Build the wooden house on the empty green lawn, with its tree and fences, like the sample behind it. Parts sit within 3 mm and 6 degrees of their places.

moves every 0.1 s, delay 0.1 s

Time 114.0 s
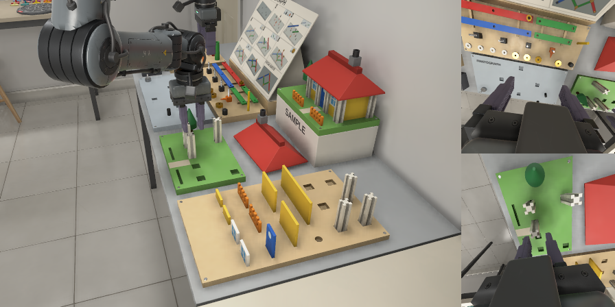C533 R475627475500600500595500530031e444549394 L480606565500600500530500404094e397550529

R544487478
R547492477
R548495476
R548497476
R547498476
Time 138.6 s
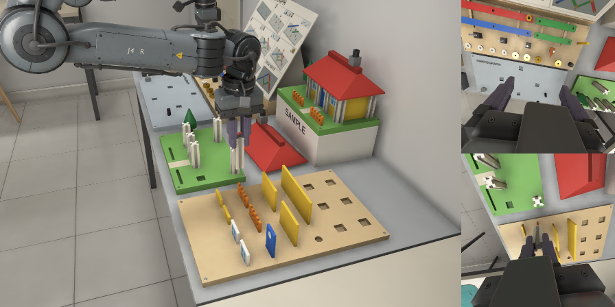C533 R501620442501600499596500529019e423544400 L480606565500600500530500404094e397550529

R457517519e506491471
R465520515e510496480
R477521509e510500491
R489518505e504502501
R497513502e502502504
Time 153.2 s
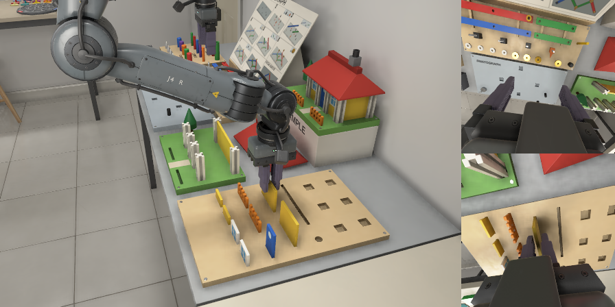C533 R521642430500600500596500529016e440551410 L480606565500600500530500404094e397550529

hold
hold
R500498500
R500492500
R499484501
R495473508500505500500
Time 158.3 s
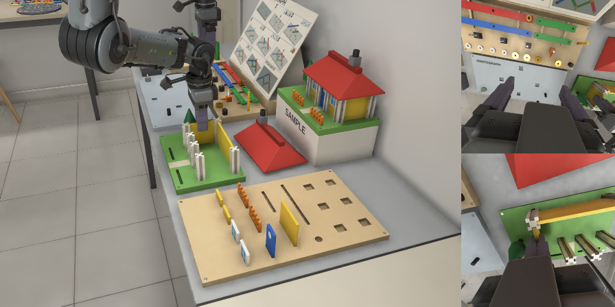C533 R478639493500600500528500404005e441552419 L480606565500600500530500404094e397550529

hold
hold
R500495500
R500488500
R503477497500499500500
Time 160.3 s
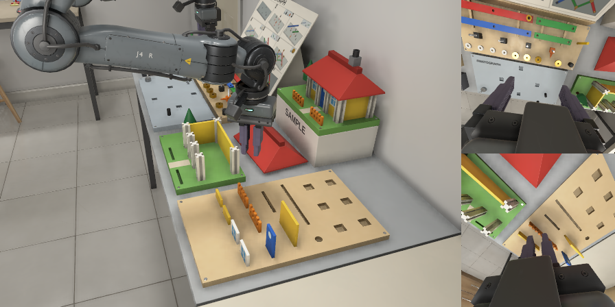C533 R511623434500600500597500476017e426548411 L480606565500600500530500404094e397550529

R525511455500477500500
R525512455500477500500e527508503
R523513459499480499500e526506495
R519514468499484499500e523504488
R512513477500488500500e518502486
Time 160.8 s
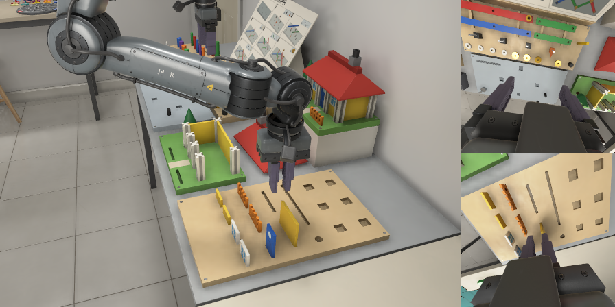C533 R525629410500600500598500518017e439552416 L480606565500600500530500404094e397550529

R507511486500493500500e511501489
R503509494
R500507499
R500504500
hold
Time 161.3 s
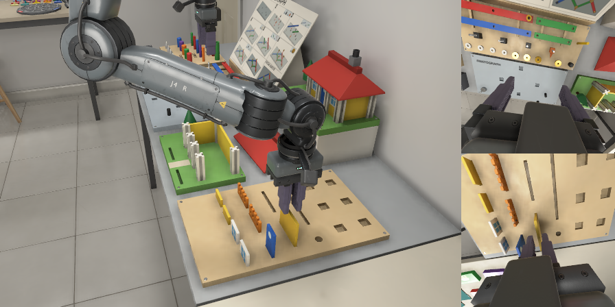C533 R529635403500600500596500530017e445552411 L480606565500600500530500404094e397550529

R500501500
hold
hold
hold
R500511501
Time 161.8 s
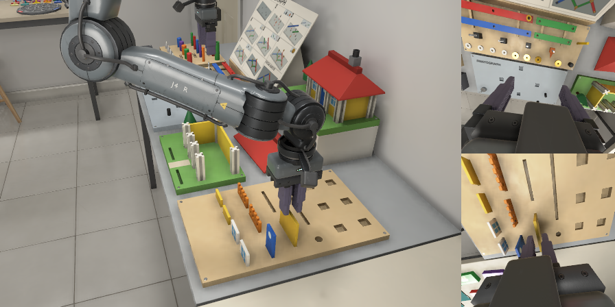C533 R529635403500600500596500529017e445552411 L480606565500600500530500404094e397550529

R500521501
R500517500
R500509500500500500483
hold
hold
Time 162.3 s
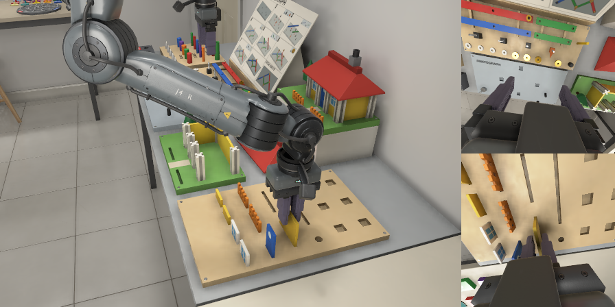C533 R528642404500600500596500529017e447552407 L480606565500600500530500404094e397550529

hold
hold
hold
R500498500
R500491500
R499483502500502500500
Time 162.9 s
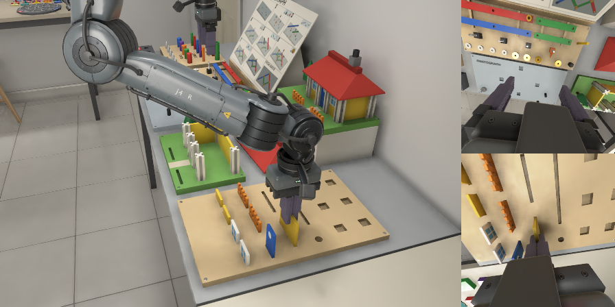C533 R529642404500600500596500529005e447552407 L480606565500600500530500404094e397550529

R490475514500512500500
R480470526500523500500
R473472535500530500500
R471476539500533500500
R470479541500535501500
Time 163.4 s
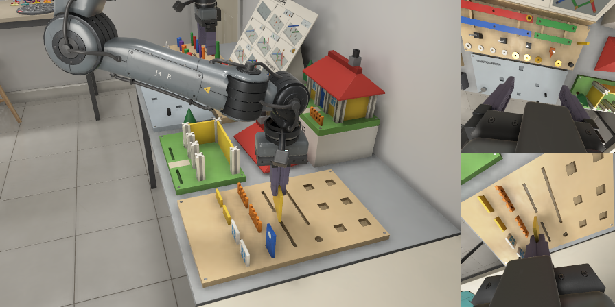C533 R521629413500600500600500500005e435551417 L480606565500600500530500404094e397550529

R469482542500537501500
R469484542500537500500
R469486542500537500500
R469488543501538500500
R469491543501537500500
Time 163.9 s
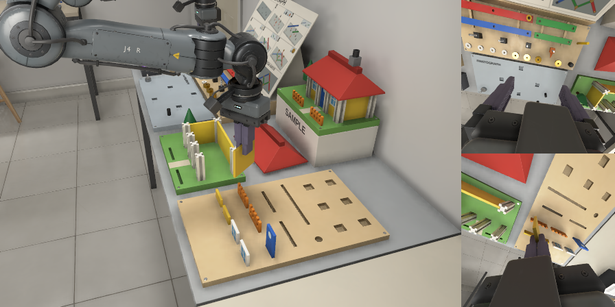C533 R504619436500600499577499436005e421545407 L480606565500600500530500404094e397550529

R472496538500533500500
R477501530500526500500
R486505520501517501500
R492508511501509501500
R498507505
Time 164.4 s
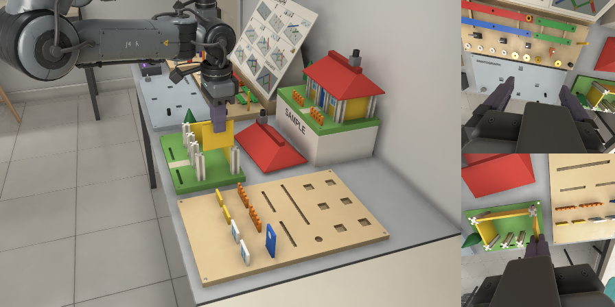C533 R491617453500600499535499406005e429544394 L480606565500600500530500404094e397550529

R500505500
R501503499
R500502500
hold
hold
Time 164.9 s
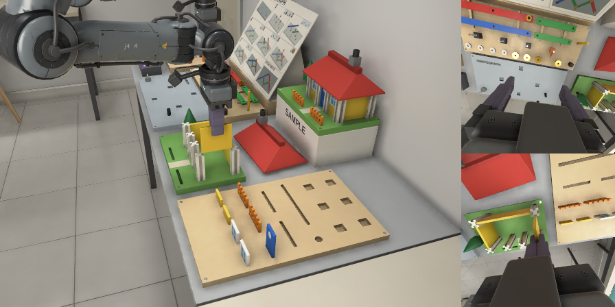C533 R490620455500600500530500405005e427545396 L480606565500600500530500404094e397550529

hold
R500501500500501500504
R501502500500502499500
R500504501
R500507500500500500500
R500513500
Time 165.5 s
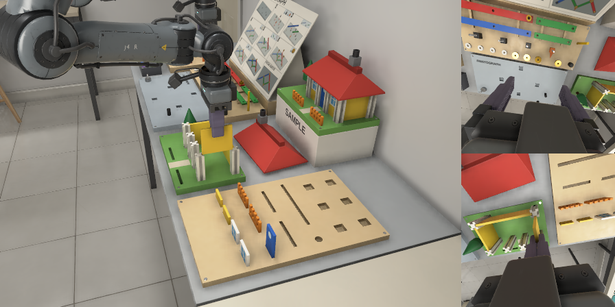C533 R490621455501600500528500404005e427545396 L480606565500600500530500404094e397550529

R500518500
R500522500e493502519
R500525500
R499525500
R500522500
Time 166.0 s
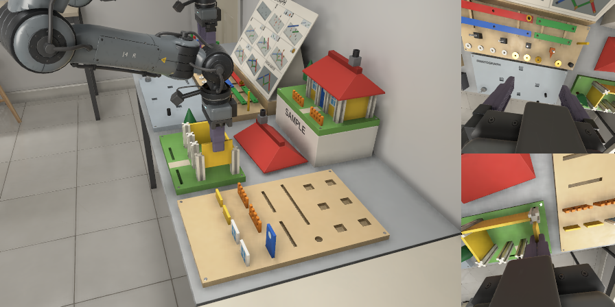C533 R490633455500600500528500404005e424546405 L480606565500600500530500404094e397550529

R500515499
R500509500
hold
hold
hold
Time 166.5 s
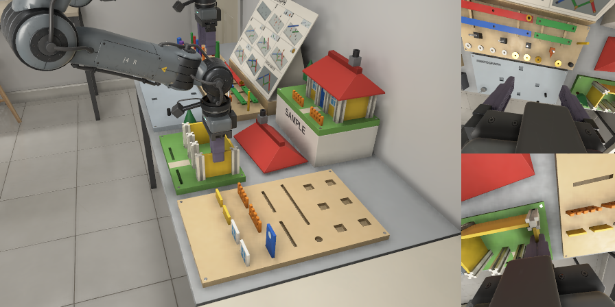C533 R490639455500600500528500404005e423546409 L480606565500600500530500404094e397550529

hold
R500500500500500500512
hold
hold
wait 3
R500495500
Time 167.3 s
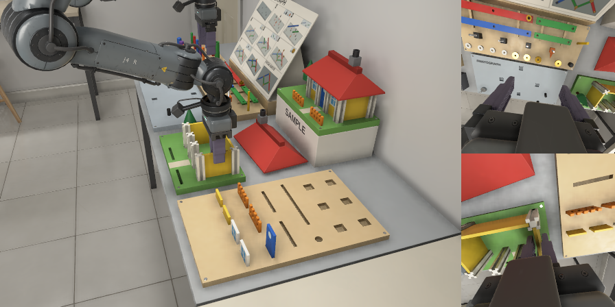C533 R490639455500600500528500404017e423546409 L480606565500600500530500404094e397550529

R500487500
R500487500e504499487
R500493500e509500480
Re513500477
R501500499e515500478
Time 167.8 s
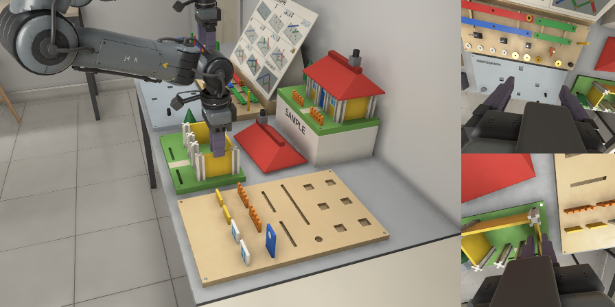C533 R490635455500600500528500404017e425546403 L480606565500600500530500404094e397550529

Re515500481
Re515500483
Re517500484
Re518500485
R500500500e519500487
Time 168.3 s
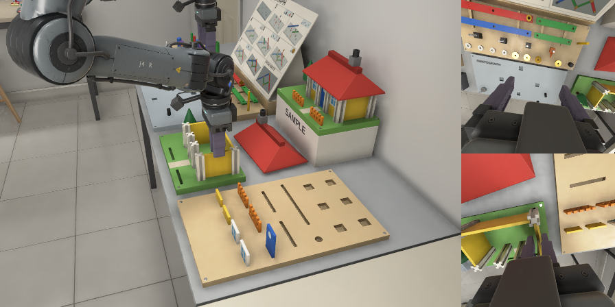C533 R491635455501600500529500404017e434546392 L480606565500600500530500404094e397550529

Re521500488
Re523500489
Re525499490
Re528498490
R502489495501497500500e516496489
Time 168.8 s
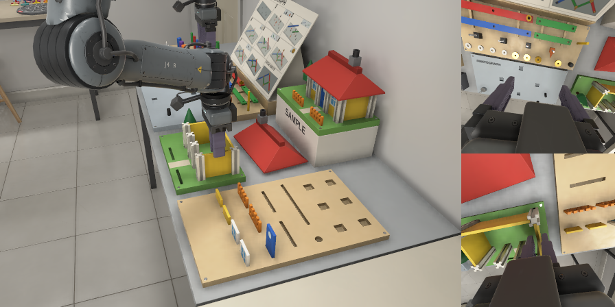C533 R490634455501600500529500404017e447545385 L480606565500600500530500404094e397550529

R506471489503492499500e493494489
R510468476506484498500e490487478
R516479463508474496500e507475458
R522489454510468494500
R522495452511467494500
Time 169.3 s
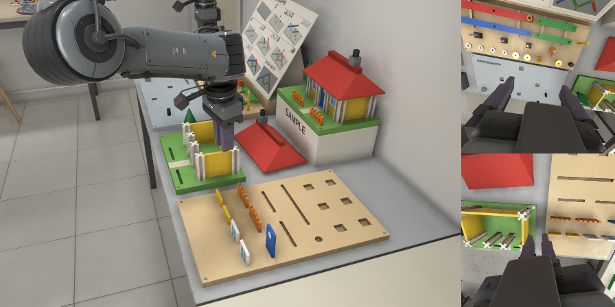C533 R496623442504599511557506418017e451538372 L480606565500600500530500404094e397550529

R521498453511466495500
R521501454511466495500
R522503454512467494500
R520505454512467494500
R519508454512466494500
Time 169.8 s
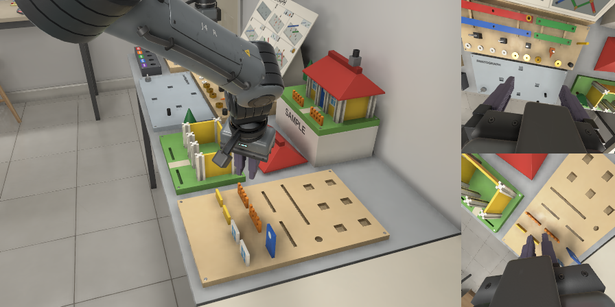C533 R508623416500594533595510471017e464516350 L480606565500600500530500404094e397550529

R519510455511467494500
R516512460510471495500
R513514466508476496500
R509514478505484497500
R505512488503491498500
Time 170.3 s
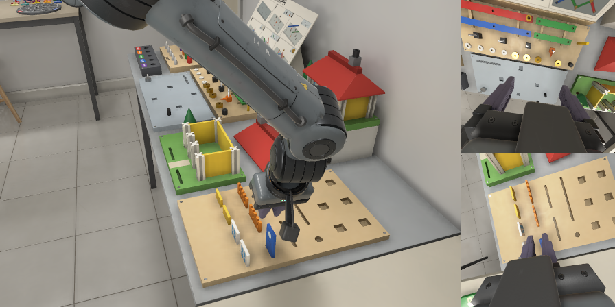C533 R517629394487587547597501524017e476512350 L480606565500600500530500404094e397550529

R501510495
R500507499500499500500
R499504500
R500502500
R500501500
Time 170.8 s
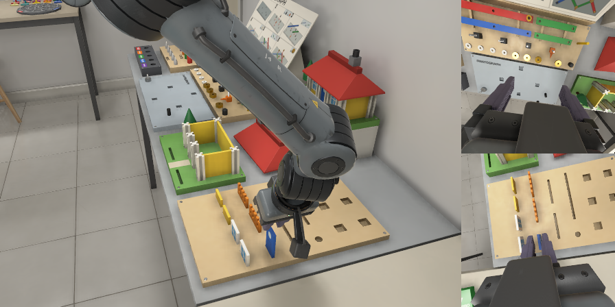C533 R518633392485587548595500530017e480516353 L480606565500600500530500404094e397550529

hold
hold
R500506500
R500512499
R500510500
R500505500
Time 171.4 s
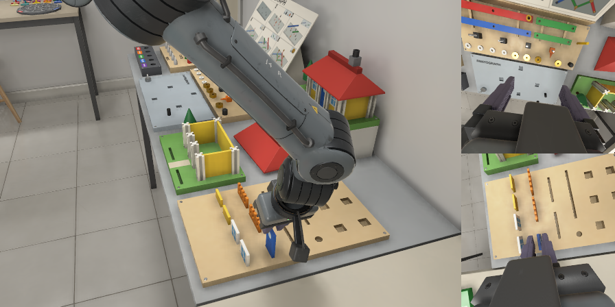C533 R518636392485587548596500530017e480518355 L480606565500600500530500404094e397550529

R500502499
hold
hold
R501500500500500500483
hold
hold
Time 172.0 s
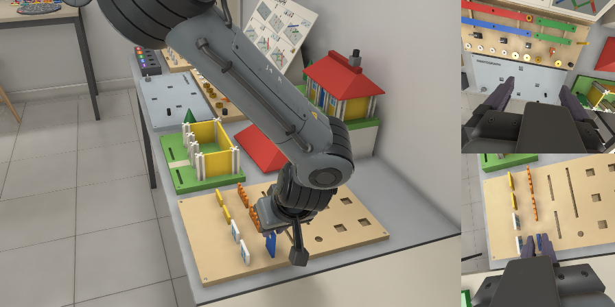C533 R518638392485587548596500530017e481519356 L480606565500600500530500404094e397550529

hold
hold
hold
R500498500
R500492500
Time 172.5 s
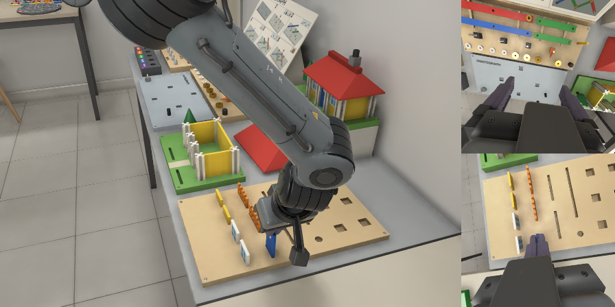C533 R518638392485587548596500530005e481519356 L480606565500600500530500404094e397550529

R499484501
R494473509
R489466519
R483468529
R479474537
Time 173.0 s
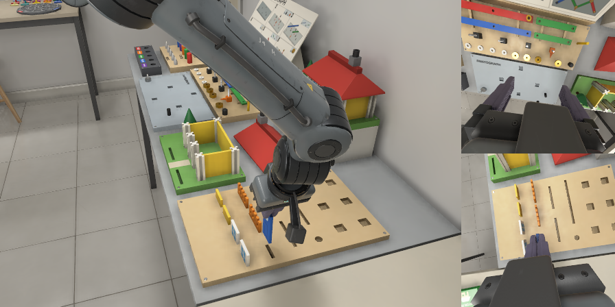C533 R515626396485587547596500530004e477511349 L480606565500600500530500404094e397550529

R477479542
R476483544
R476486544
R475488545
R476490545
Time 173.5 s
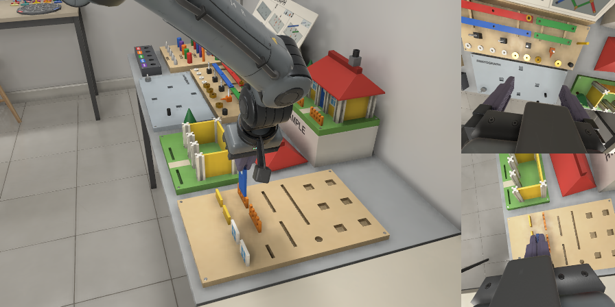C533 R503615418485587548596500530004e473506346 L480606565500600500530500404094e397550529

R475491545
R475493545
R475494545
R475496545
R474497545
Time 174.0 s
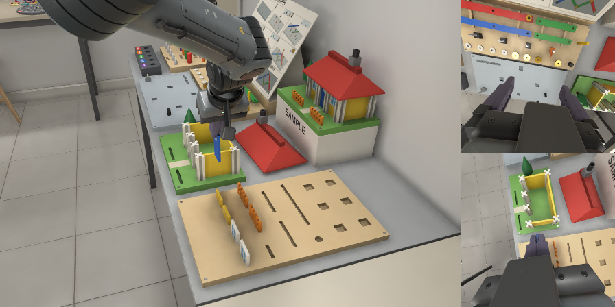C533 R489611443485587548596500529004e468517351 L480606565500600500530500404094e397550529

R475499545
R476502543
R480505537
R484507529
R490508517
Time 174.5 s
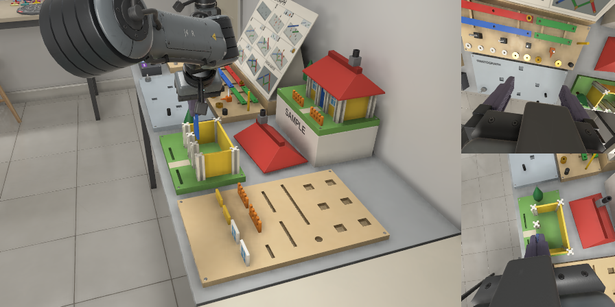C533 R476611467485587548596500530004e462532364 L480606565500600500530500404094e397550529

R495508508
R498507503
R500505500
R501503499
hold
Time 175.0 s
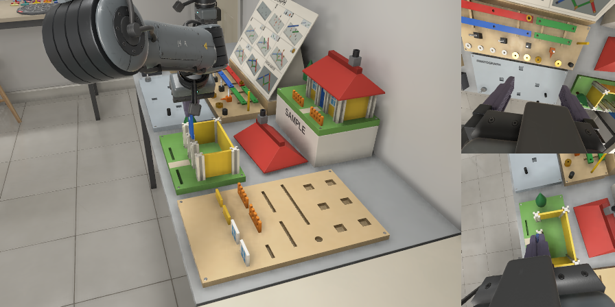C533 R473615472485587548596500530004e460536368 L480606565500600500530500404094e397550529

R500501500
hold
hold
hold
R500501500500500500504
R500502500500501500500
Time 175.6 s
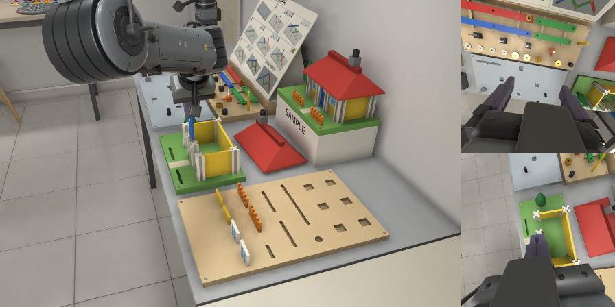C533 R473615472485587548596500530004e460536368 L480606565500600500530500404094e397550529

R500505500
R500508500
R500512500
R500517500
R500523500
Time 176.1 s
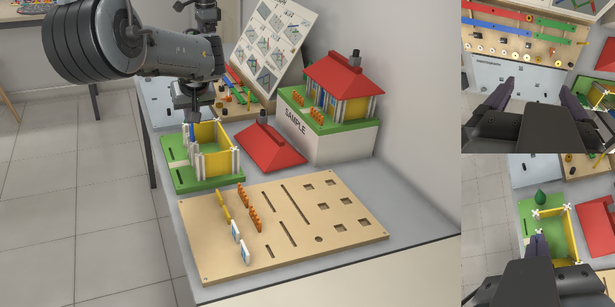C533 R473620472485587548596500529005e459536369 L480606565500600500530500404094e397550529

R499525500
R500524500
R500522500
R500516499
R500509500
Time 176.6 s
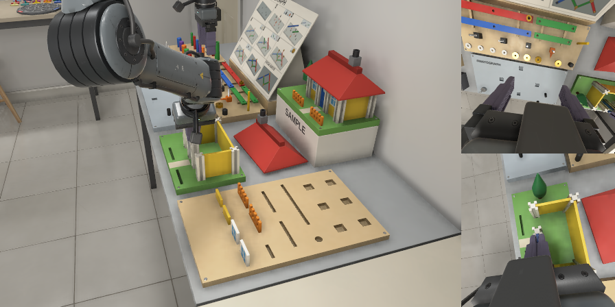C533 R473633472485587548596500529005e458540373 L480606565500600500530500404094e397550529

hold
hold
hold
R500500499500500500512
hold
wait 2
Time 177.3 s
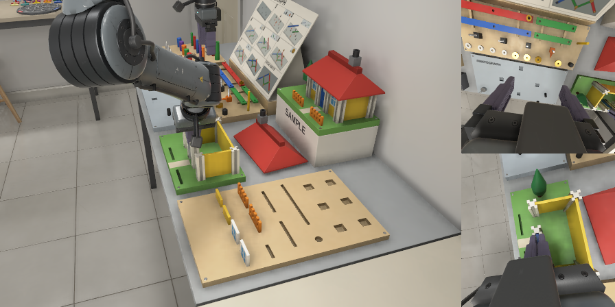C533 R473634472486587548596500529013e458540374 L480606565500600500530500404094e397550529

hold
hold
R500497500
R500490500
R503482493497500499500
R508477482493500498500
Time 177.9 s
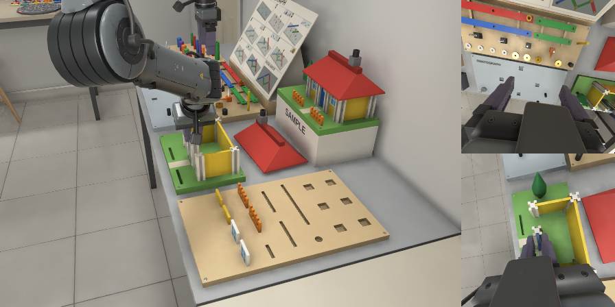C533 R473631471486587547596500529017e458540373 L480606565500600500530500404094e397550529

R514483469489500497500
R519496459486500496500
R521508455484499495500
R521516454484499495500
R520521455484500495500
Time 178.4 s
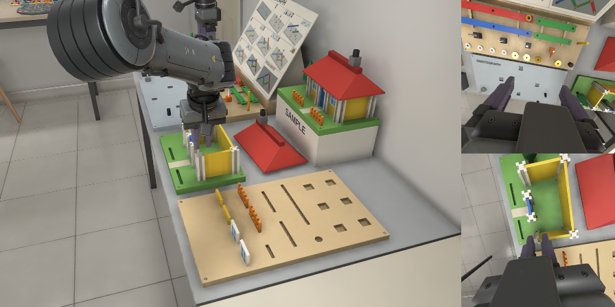C533 R482628451493597525596500529017e463534365 L480606565500600500530500404094e397550529

R519524456485500496500
R516524463487500496500
R512523473490500497500
R507520483494500498500
R504515491497500499500
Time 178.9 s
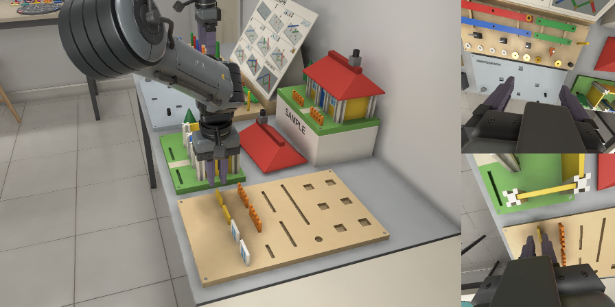C533 R491641432499600502596500529017e466533365 L480606565500600500530500404094e397550529

R502510497
R501506500
R500503500
R499502500
hold
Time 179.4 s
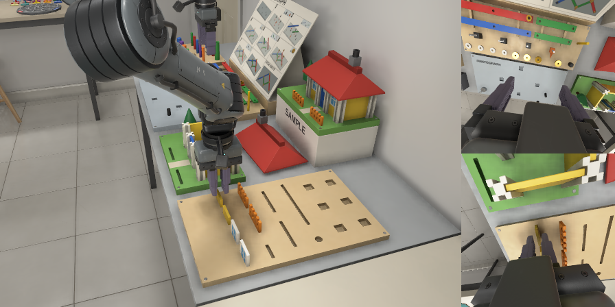C533 R492645430500600500596500530017e467534367 L480606565500600500530500404094e397550529

hold
R500500500
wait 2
R500511500499500499500
R500520501
R500516502500500500500
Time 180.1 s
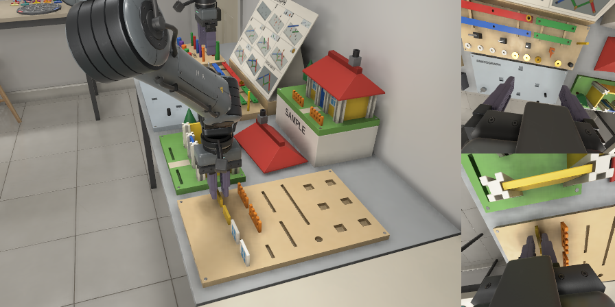C533 R491649430500600499596500530017e467535368 L480606565500600500530500404094e397550529

R501507500
hold
hold
R500500501500500500483
R500500500
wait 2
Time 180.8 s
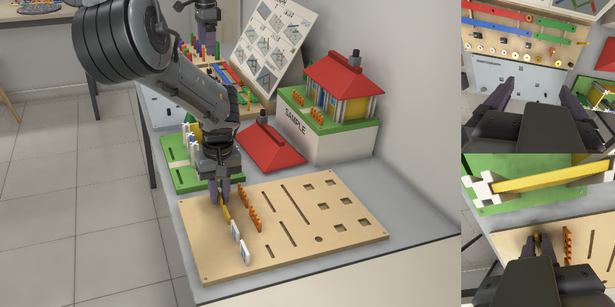C533 R492652431500600500596500530017e467537370 L480606565500600500530500404094e397550529

hold
hold
hold
hold
R500499500
R500491500
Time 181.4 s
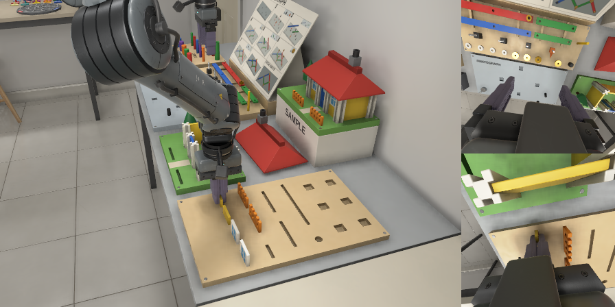C533 R492652431500600500596500530005e467537370 L480606565500600500530500404094e397550529

R500481501
R498467504
R496456510
R491456521
R486462533
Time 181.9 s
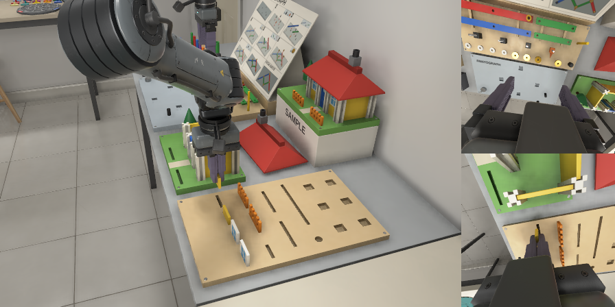C533 R490635434500600500596500529005e466533365 L480606565500600500530500404094e397550529

R482472543
R481481548
R480488551
R479494552
R478499551
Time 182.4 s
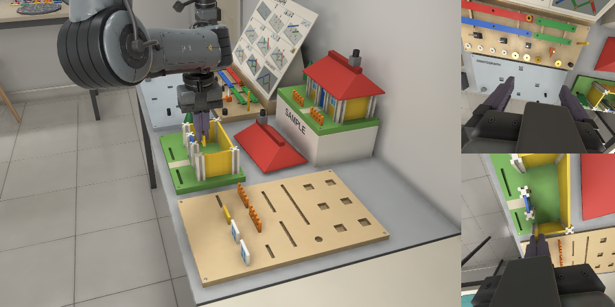C533 R480623458500600500596500529005e458543379 L480606565500600500530500404094e397550529

R480503549
R483507543
R486509535
R490509522
R495509511
